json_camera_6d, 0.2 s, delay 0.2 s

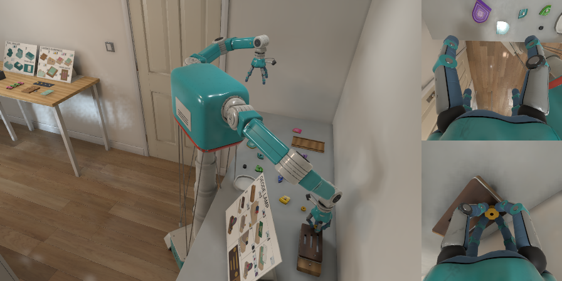R 469 383 1201, -2 82 58, 95 20 -25, 18, tips 0 -16 123, 16 0 123, 0 15 123, -15 0 123. L 278 -376 1635, -2 82 57, 45 52 -73, 126, tips 0 73 123, 73 0 123, 0 -73 123, -73 0 123. Base. Camera 1058, 2 -82 -57
{"right": {"position": [0.469, 0.383, 1.201], "rotation": [0.323, -0.539, 0.778, 0.946, 0.204, -0.251], "gripper": 0.018, "thumb": [0.000, -0.016, 0.123], "index": [0.016, 0.000, 0.123], "middle": [0.000, 0.015, 0.123], "ring": [-0.015, 0.000, 0.123]}, "left": {"position": [0.278, -0.376, 1.635], "rotation": [0.893, -0.241, 0.381, 0.450, 0.516, -0.729], "gripper": 0.126, "thumb": [0.000, 0.073, 0.123], "index": [0.073, 0.000, 0.123], "middle": [0.000, -0.073, 0.123], "ring": [-0.073, 0.000, 0.123]}, "base": [0.000, 0.000, 0.000]}

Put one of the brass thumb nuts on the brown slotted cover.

{"right": {"position": [0.470, 0.385, 1.203], "rotation": [0.324, -0.539, 0.778, 0.946, 0.198, -0.256], "gripper": 0.003, "thumb": [0.000, -0.004, 0.117], "index": [0.001, 0.000, 0.115], "middle": [-0.001, -0.002, 0.114], "ring": [0.004, 0.000, 0.114]}, "left": {"position": [0.278, -0.376, 1.635], "rotation": [0.893, -0.240, 0.381, 0.450, 0.516, -0.729], "gripper": 0.126, "thumb": [0.000, 0.073, 0.123], "index": [0.073, 0.000, 0.123], "middle": [0.000, -0.073, 0.123], "ring": [-0.073, 0.000, 0.123]}, "base": [0.000, 0.000, 0.000]}
